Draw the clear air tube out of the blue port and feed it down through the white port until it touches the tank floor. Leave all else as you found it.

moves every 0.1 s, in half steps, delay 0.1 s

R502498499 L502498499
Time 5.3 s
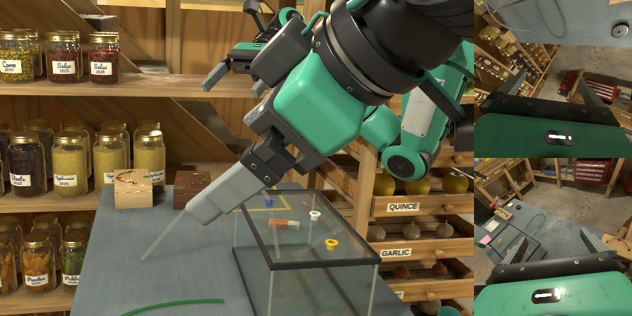C517 R499534463449550430421505561110e597565482 L502529340444568548466535412110e574525236

B500500499
B500500495
B500500490
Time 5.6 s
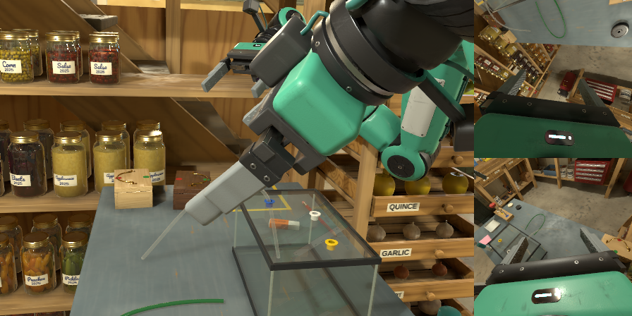C517 R499534463449550430421505561110e597565482 L502529340444568548466535413110e574524236

B500500487
B500500486
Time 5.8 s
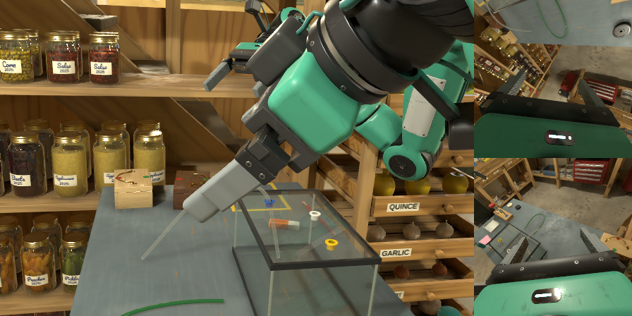C517 R500534465448550431422505562110e599565483 L502529341445568549465535413110e572524237

B500500487
B500500490
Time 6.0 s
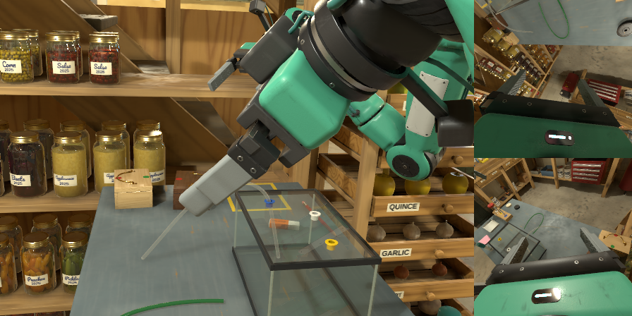C517 R502534467446550432423505564110e601565483 L501529344446568550463535414110e569524238

hold
hold
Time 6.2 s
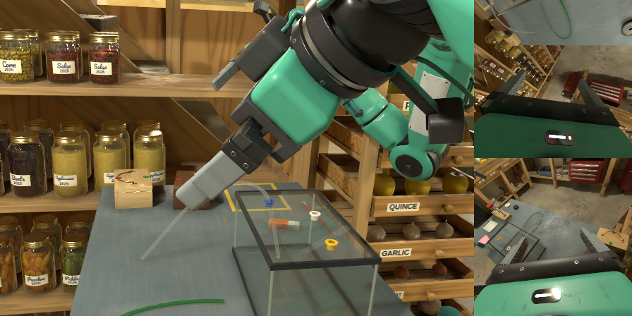C517 R503534469445550433424505565110e603565483 L500529346447568551462535414110e567524239

hold
hold
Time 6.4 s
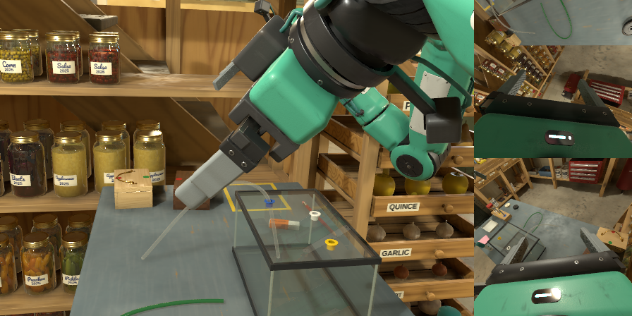C517 R504534469445550433424505565110e603565483 L500529346447568551462535414110e566524239

hold
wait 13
R488498487500506500500 L502498499508492494495
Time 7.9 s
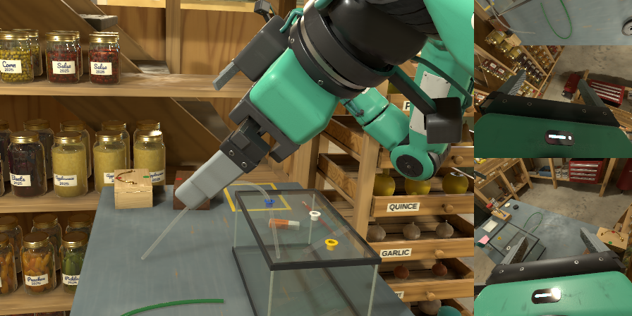C517 R504534469445550433424505565110e603565483 L500529346447568551462535414110e566524239

R471496474500510500500 L503498500515480487483
R452494461500516500500 L502500499526466474500
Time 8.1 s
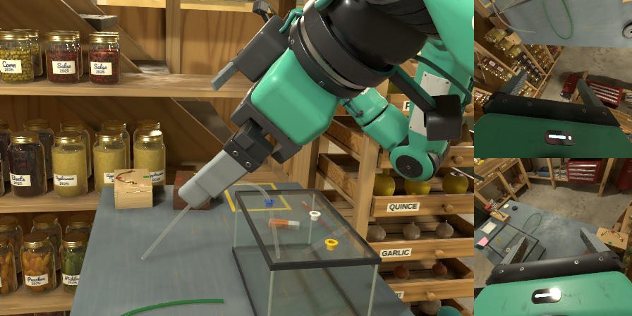C517 R502534468444550434426505567110e602565483 L500529346447567551467539414095e567525239

R439494453500522500500 L502500499537454466484
R434494446501524502500e451516473 L503500500544444458500
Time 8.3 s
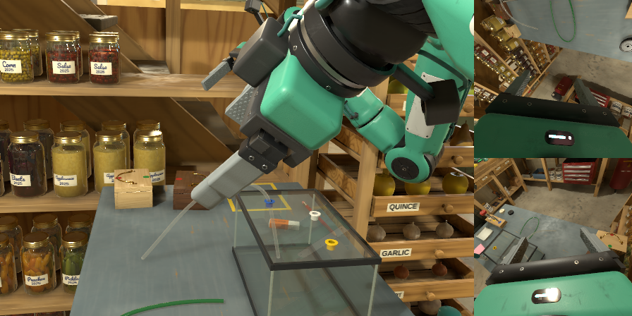C517 R496534463440550438430505572110e599566482 L500529346447568551484551415083e567527240

R433492445501524502500e445518468 L506498501547440456486
R433494445498526501500e442516468 L504498499549438455500
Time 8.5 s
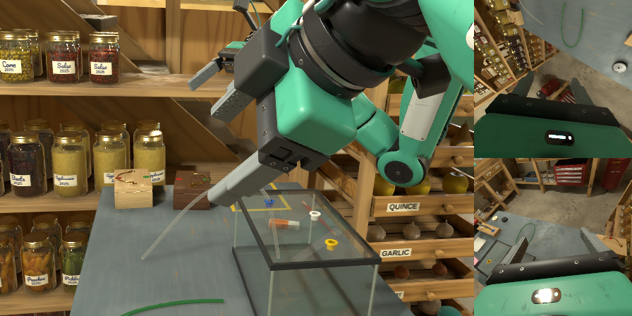C517 R488533458434550444437504577110e594568480 L500529346447568551510565425067e568531242

R433494445498526501500e440514464 L503500500551436454484
R431494446500524500500e435512458 L503500500549436452500e507552544
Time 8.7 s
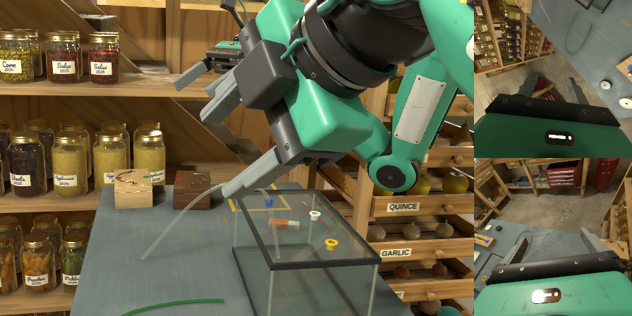C517 R481533452429550450445505583110e588569477 L501529346447568551538573443053e569536246

R431492446500524500500e432510453 L503498500549438452488
R434494446500524500500e437510450 L503498500546442457500
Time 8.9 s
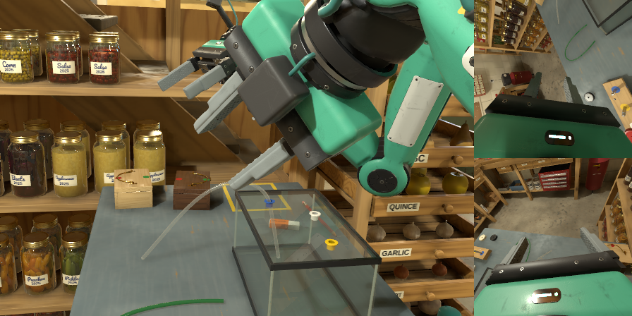C517 R473532446426550456452505587110e582571473 L501529346447568551561572468037e570541250

R442494450501522502500e441508449 L502500499539448462495
R456494463501518502500 L503498500531460471500
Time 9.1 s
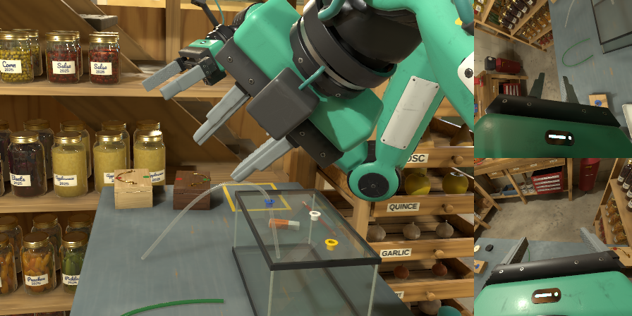C517 R466532441422550463459505591110e575571468 L500529346447568551576564494029e571546255

R470496475500512500500 L503498500520472480500
R486498488500506500500 L503498500510486490500
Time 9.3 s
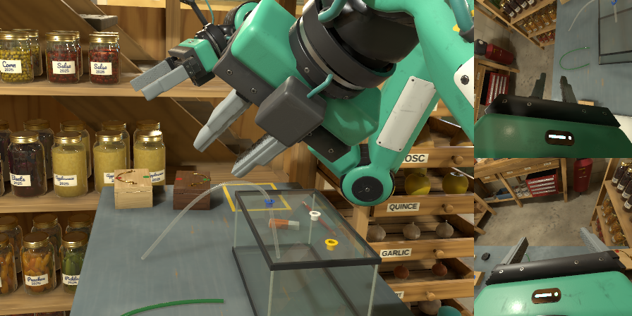C517 R461531437420550468465504594110e570572463 L500529346447568551582556510030e571550258

R498498497
hold
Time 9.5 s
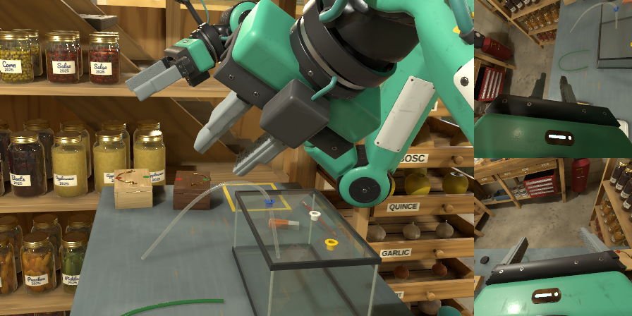C517 R460531436419550469467504594110e568572461 L500529346447568551583553515030e571551260

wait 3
R504498499 L504498499
hold
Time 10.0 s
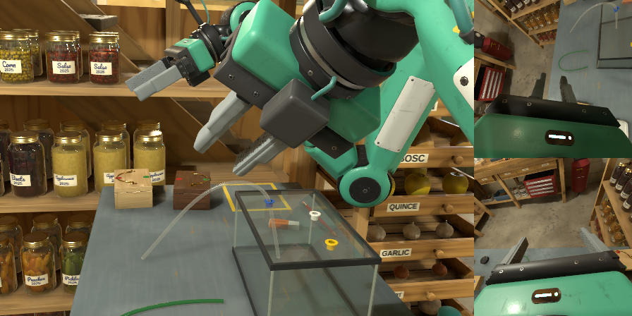C517 R460531436419550469466504594110e568572461 L500529346447568551583553515030e571551260

hold
L503498500
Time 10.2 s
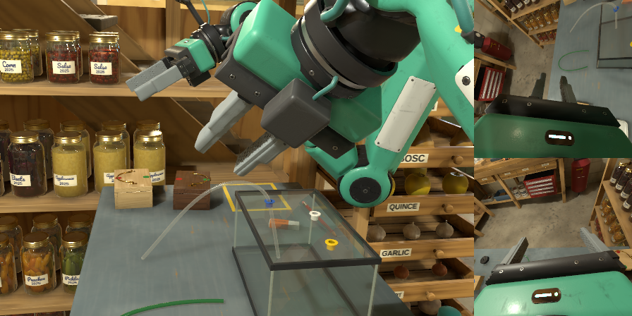C517 R460531436419550469466504594110e568572461 L501529346447568551583553515030e571551260

hold
B500500499
B500500490
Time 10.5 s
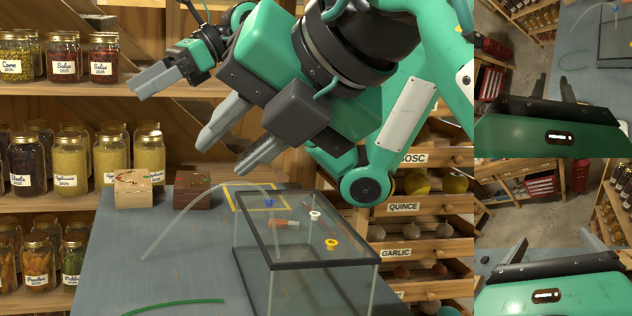C517 R460531436419550469466504594110e568572461 L501529346447568551583553515030e571551260

B500500473
B500500456
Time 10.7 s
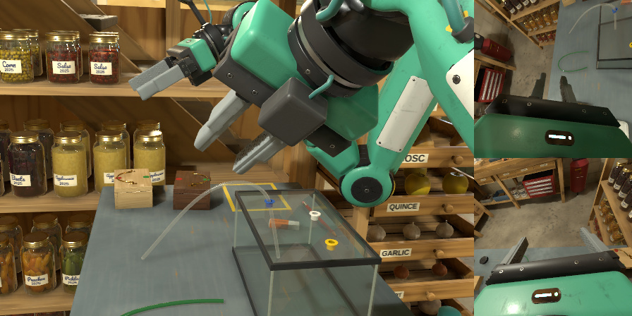C517 R462531439419550471468504595110e569572462 L500529348448568552584553513030e570551260

B500500444
B500500439
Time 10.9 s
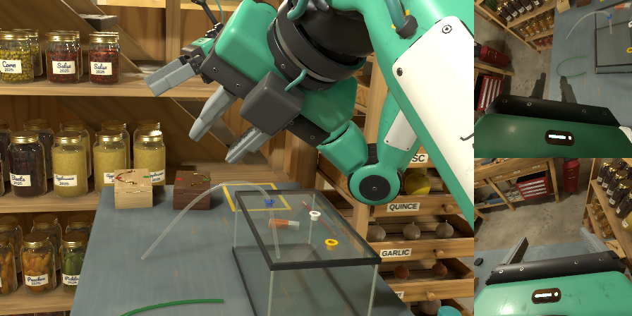C517 R467531450417550477475504597110e574572465 L498529357452568556584553507030e563551263

B500500441
B500500450
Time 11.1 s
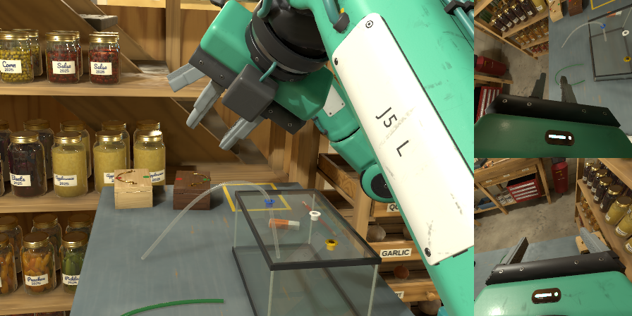C517 R474531464415550484484504599110e582572468 L497529368458568560585553499030e553551269

B500500466
B500500484
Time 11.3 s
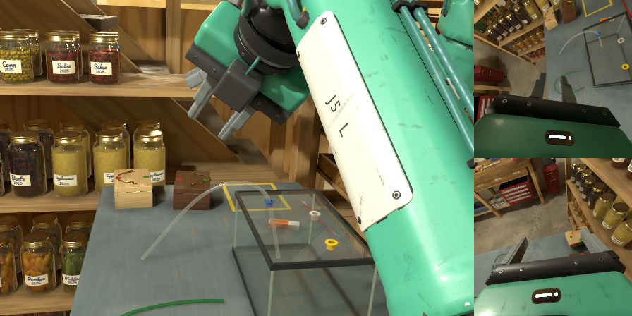C517 R480531474414550490491504599110e589572471 L497529377462568562584553494030e545551275

hold
hold
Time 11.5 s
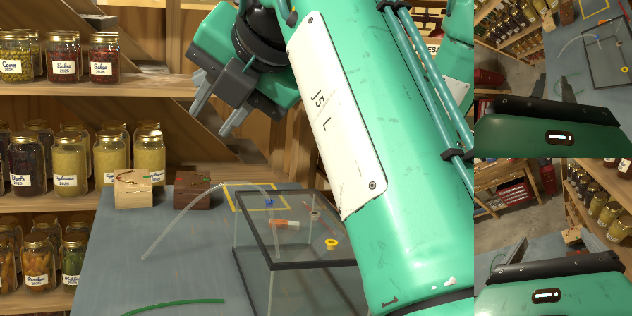C517 R482531476414550491492504600110e592572472 L497529379463568563584553492030e542551277

hold
hold
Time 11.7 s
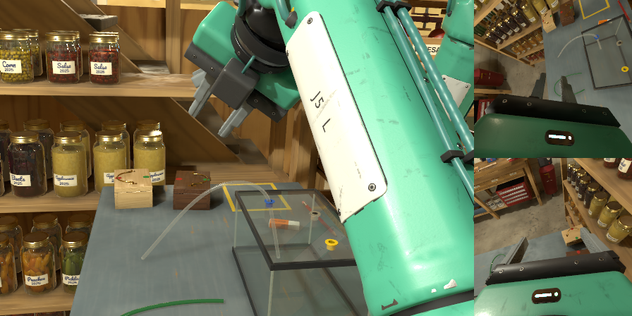C517 R482531476414550491492504600110e592572472 L497529378463568563584553492030e542551277

hold
hold
L502498504501498498500
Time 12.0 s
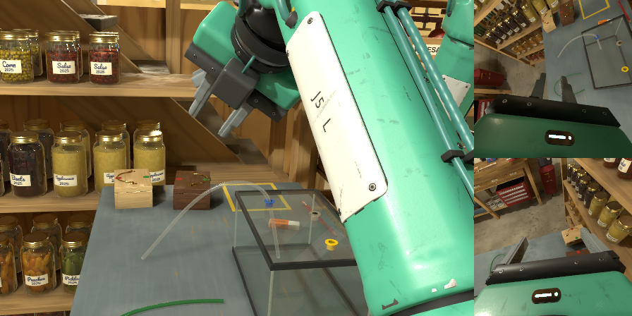C517 R482531476414550491492504600110e592572472 L497529379463568563584553492030e542551277

L506500512503496493500e491496508
L508500522506496487500e483492512
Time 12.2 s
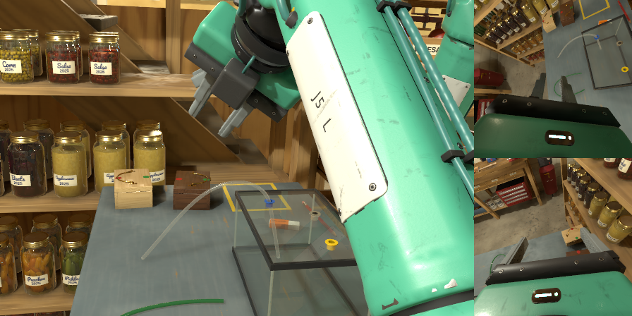C517 R482531476414550491492504600110e592572472 L497529379463568563584553493030e542551277

L510500532505494481500e475490518
L513502541506490477500e469488526
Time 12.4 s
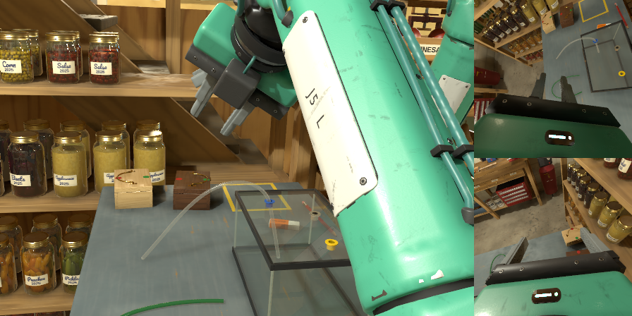C517 R482531476414550491492504600110e592572472 L497529381465568564587549495030e540550278

L515502548507486472500e465484531
L520502555508484468500e461482535
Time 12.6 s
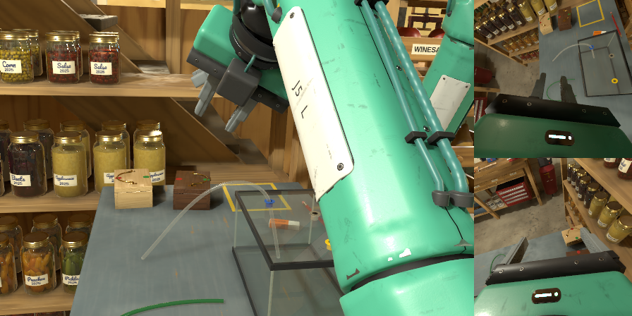C517 R482531476414550491492504600110e592572472 L498529385469570564591542499030e537549281

L523502560507484462500e457476540
L528504564504480460500e452472543
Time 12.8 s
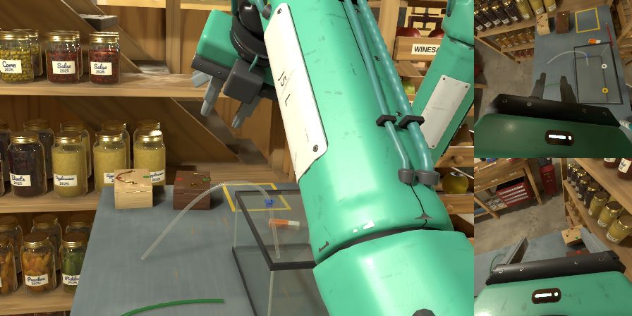C517 R482531476414550491492504600110e592572472 L500530391473572564595531506030e533547285

L531506566501478457500e450464549
L534510566497474456500e449460551
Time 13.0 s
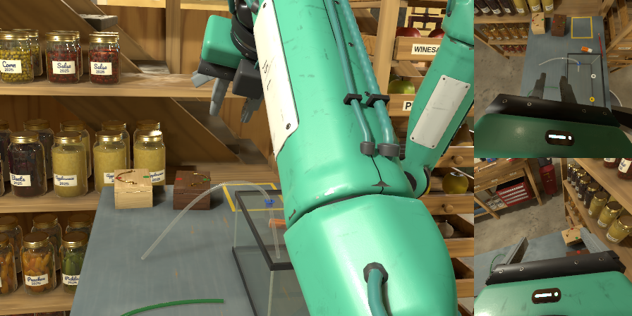C517 R482531476414550491493504600110e592572472 L503531398480574564598516513030e528544289

L537512566492470455500e449454554
L538514561488468457500e449450557
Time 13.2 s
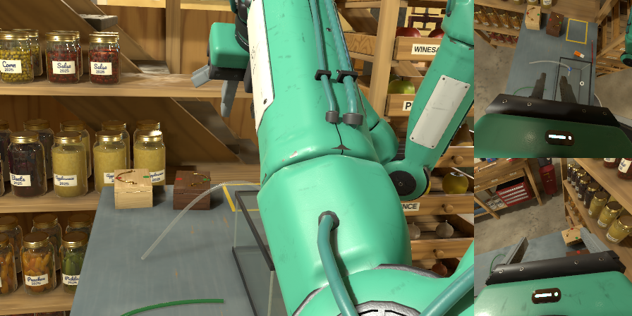C517 R482531476414550491493504600110e592572472 L506532405486578561598500522030e523540295

L538514559486464460500e451446558
L537518553482460462500e453442558
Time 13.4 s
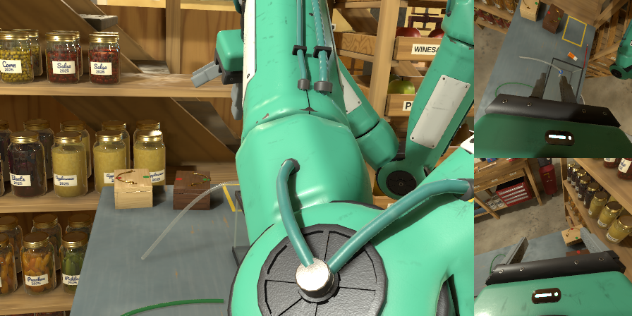C517 R482531476414550491493504600110e592572472 L510533412492582556593486533030e517535301

L536522545478456467500e458438559
L532524536477454471500e463436555
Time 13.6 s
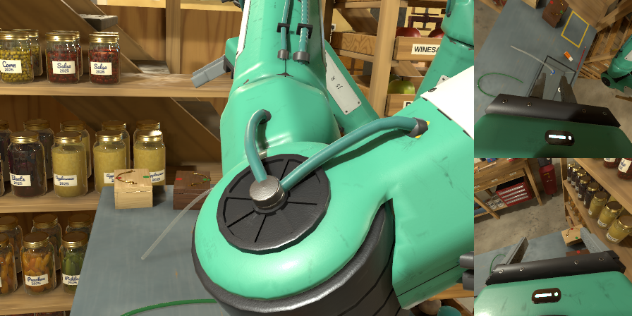C517 R482531476414550491493504600110e592572472 L514536418496587550585477548030e513529307

L527524530476452476500e467436553
L521524522475450483500e470434553
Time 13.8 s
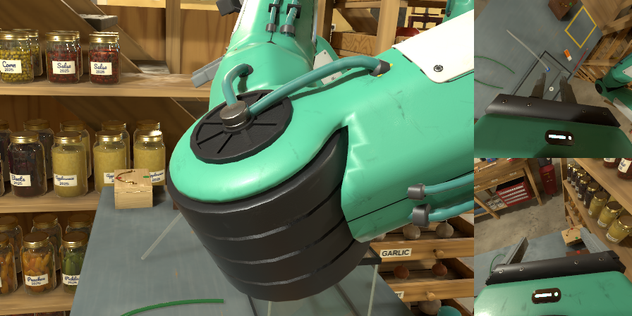C517 R482531476414550491493504600110e592572472 L518539423498591541573473563030e509522314

L516526515474450487500e475436550
L510524510476450491500e481438546
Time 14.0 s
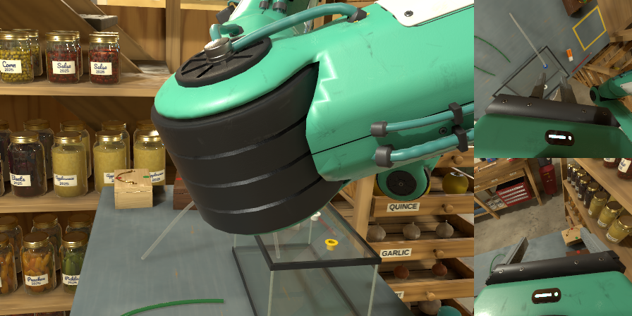C517 R482531476414550491493504600110e592572472 L520542426498595532558475578030e505515320

L505522507478452495500e485440544
L502520501480454499500e489446540
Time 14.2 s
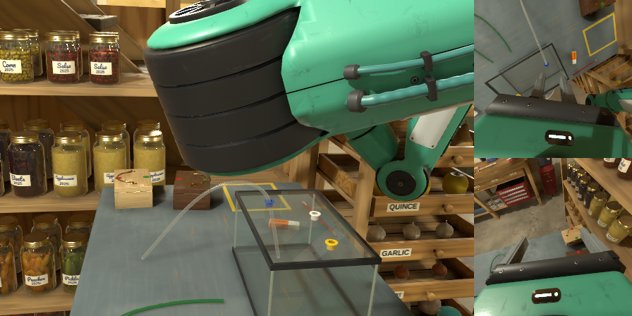C517 R482531476414550491492504600110e592572472 L521545427496597522542481589030e503508325

L497516497483458502500e492452535
L495512496486462504500e495456529
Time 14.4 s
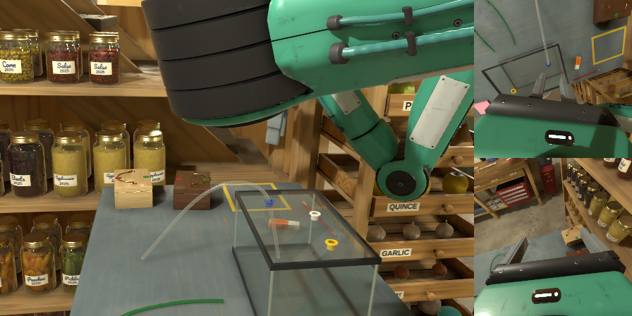C517 R482531476414550491492504600110e592572472 L521547427493599514526488596030e502503329

L494510495488468506500e497464526
L495508493491474505500e498468522
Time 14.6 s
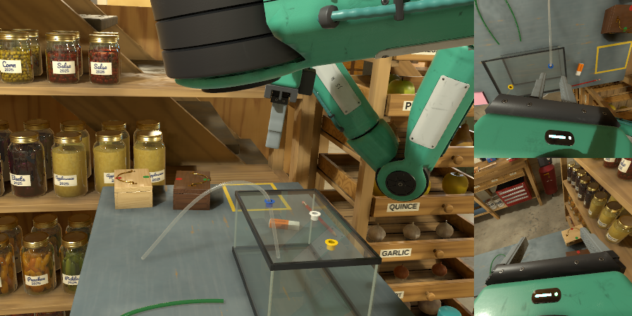C517 R482531476414550491492504600110e592572472 L520549427490599507512494599030e502498333

L497506495493480505500e499476517
L497502495495486503500
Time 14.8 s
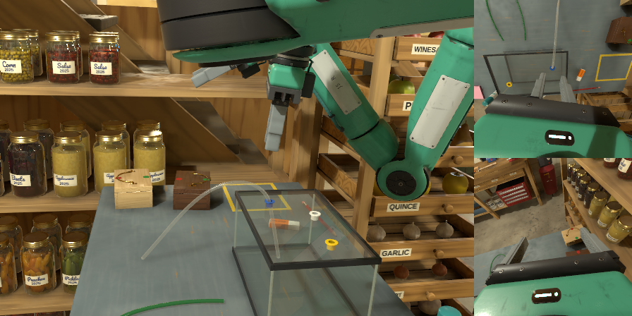C517 R482531476414550491492504600110e592572472 L519550427488599502502498600030e501494335

L500500497
L501498498500498500500
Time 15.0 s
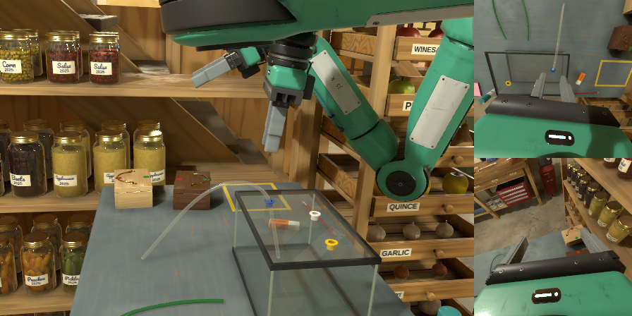C517 R482531476414550491492504600110e592572472 L519551427486599500496500600030e501493336

hold
hold
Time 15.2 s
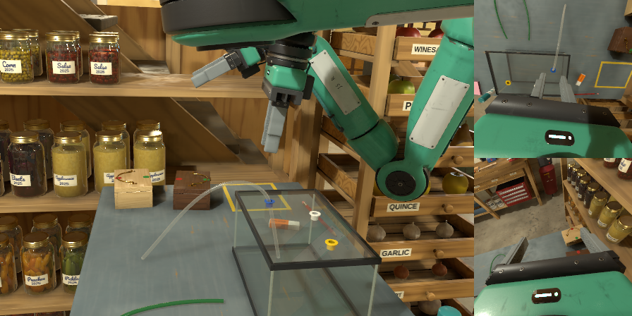C517 R482531476414550491492504600110e592572472 L519551427486599499495500600030e501493337

L498516499501500498500
L494534501501500496497
